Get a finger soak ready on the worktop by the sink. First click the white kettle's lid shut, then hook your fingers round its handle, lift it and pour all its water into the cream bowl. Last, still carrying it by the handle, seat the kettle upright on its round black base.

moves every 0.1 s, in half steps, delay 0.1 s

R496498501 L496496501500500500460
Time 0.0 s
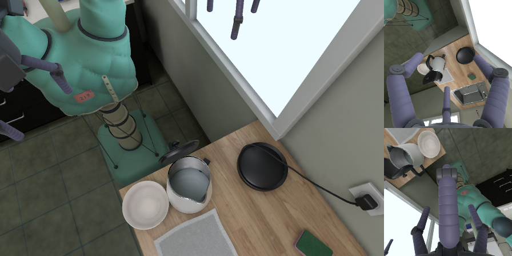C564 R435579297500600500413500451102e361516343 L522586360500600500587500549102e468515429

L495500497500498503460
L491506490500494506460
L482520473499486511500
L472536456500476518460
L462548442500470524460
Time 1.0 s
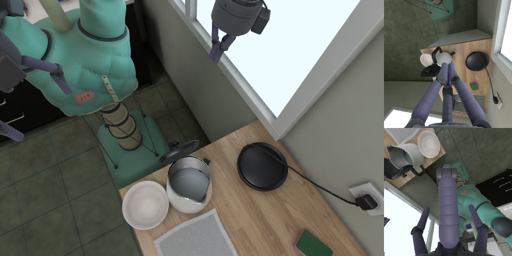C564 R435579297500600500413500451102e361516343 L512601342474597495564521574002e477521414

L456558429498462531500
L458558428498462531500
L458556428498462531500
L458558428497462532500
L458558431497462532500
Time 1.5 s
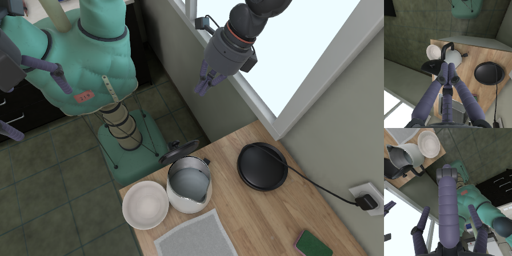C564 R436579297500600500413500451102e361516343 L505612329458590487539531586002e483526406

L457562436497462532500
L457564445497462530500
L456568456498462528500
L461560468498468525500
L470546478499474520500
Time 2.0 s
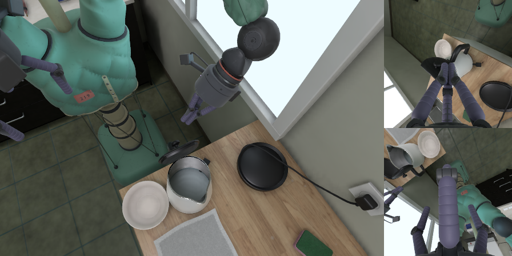C564 R436579297500600500413500451102e361516343 L496625316445579473508538592002e488534399

L480526486498484513500
hold
hold
hold
hold
hold
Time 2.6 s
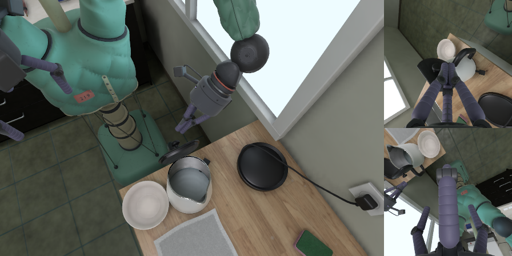C564 R436579297500600500413500451102e361516343 L493631314442574467497539592002e490537397

hold
L494494502
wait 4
L502498493
L508500482
L519502464
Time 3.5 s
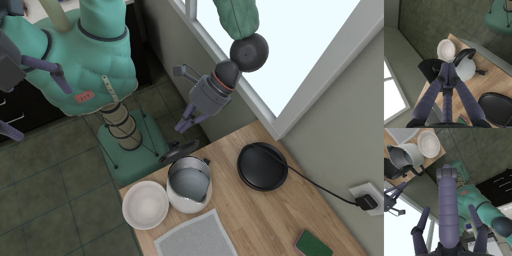C564 R436579297500600500413500451102e361516343 L493630314442574467497539592002e490537397

L529506451
L534508438
L534510435
L534516435
L531524438
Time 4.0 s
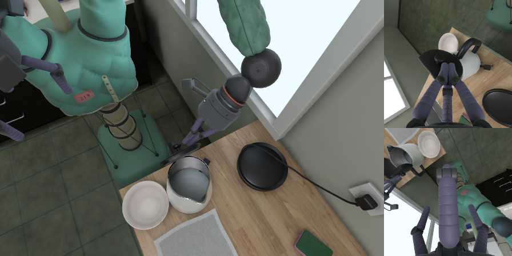C564 R436579297500600500413500451102e361516343 L499632304442574467497538592002e493544389

L529534442
L526542448
L524548455
L521546463
L514542474
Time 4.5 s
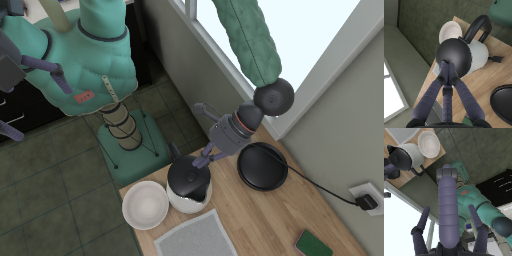C564 R436579297500600500413500451102e361516343 L506640291441574467497538592002e497559377

L507538483
L503532492
L500528497
L497522500
L497522500
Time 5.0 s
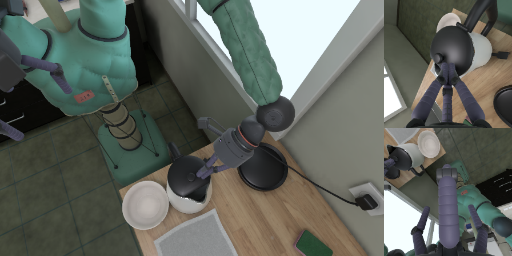C564 R435579297500600500413500451102e361516343 L508647288441574467497539592002e498564374

hold
hold
L500506506
L502492514501500499540
L502478530501498504540
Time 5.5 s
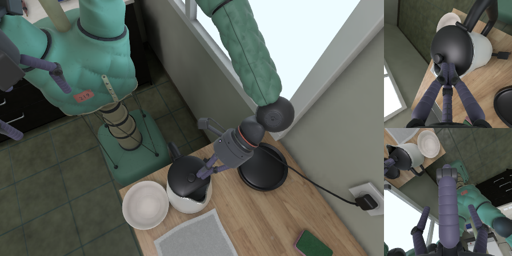C564 R435579297500600500413500451102e361516343 L508647288441574467496539592002e498565374

L501466547502496511540
L493466562503494521540
L484480570504492531540
L477500571506490540540
L476510569506488543540
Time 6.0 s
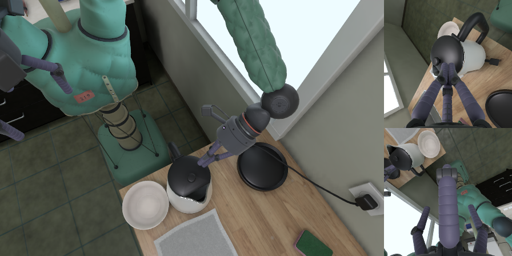C564 R435579297500600500413500451102e361516343 L508643297435568466490537593002e500561380

L476516569507488544540
L474518571506488546540
L473518569506488546525
L474520561506488546500
L472530546507488544500
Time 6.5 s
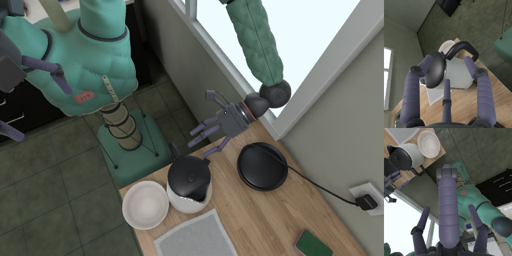C564 R436579297500600500413500451102e361516343 L504647311421547462472527592072e506565387

L473542532507488544500
L472552520507488544500
L472558511506490546500
L473560508506488546500
L473562505506488543500
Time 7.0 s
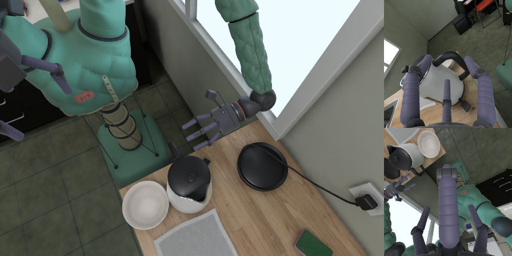C564 R436579297500600500413500451102e361516343 L498657318412520456457509590072e512582389

L474564504506488537500
L476566500505492530500
L479558497503494521500
L483548496
L487528498
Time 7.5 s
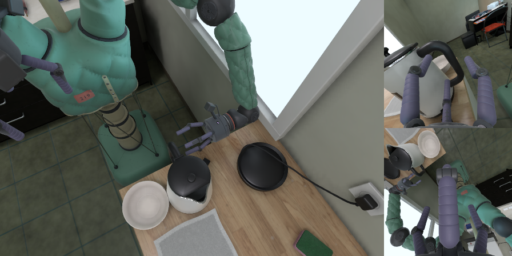C564 R436579297500600500413500451102e361516343 L494670318413501451451495587072e513599387

hold
hold
hold
hold
L490496498
L481498490
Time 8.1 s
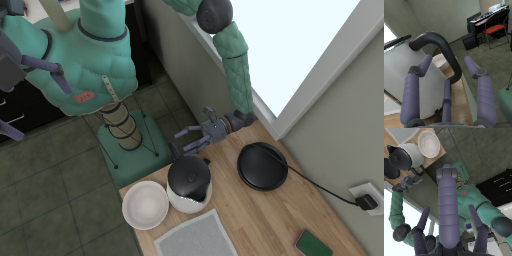C564 R436579297500600500413500451102e361516343 L493673318413500451451495587072e513601387

L464498481
L451498474
L444496470
L445496471
L455496476
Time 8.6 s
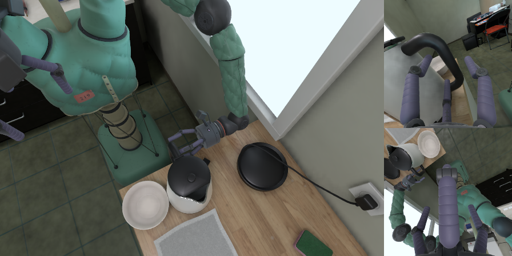C564 R436579297500600500413500451102e361516343 L487673314413500451451495587072e511600384

L464496484
hold
L489496496
hold
L496498501500500500460
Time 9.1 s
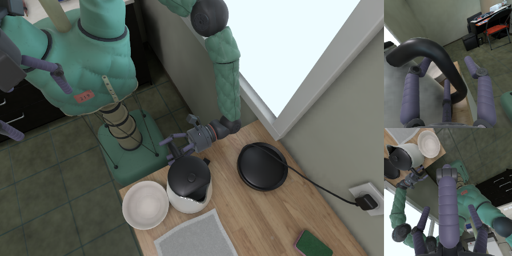C564 R436579297500600500413500451102e361516343 L480673310413500451451495587072e509599381

L496498501500500500460
L499498501500500500460
L499496501
L499496501500500500460
L496496501500500500460
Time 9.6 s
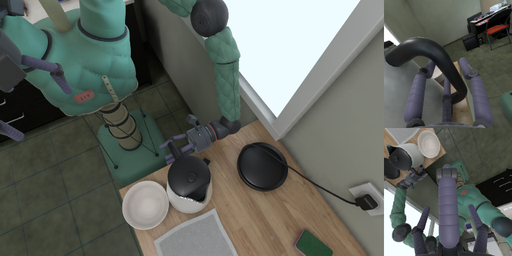C564 R436579297500600500413500451102e361516343 L480673310413500451451495587043e509599381

L497496500500498500465
hold
hold
hold
hold
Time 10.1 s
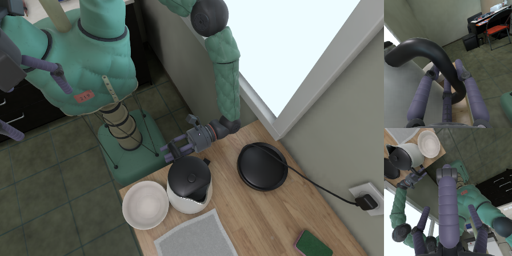C564 R436579297500600500413500451102e361516343 L480673310413500450450494587033e509599381

hold
L501490501499500499500
L505484503
L511466506496500498500
L515446508495500497500
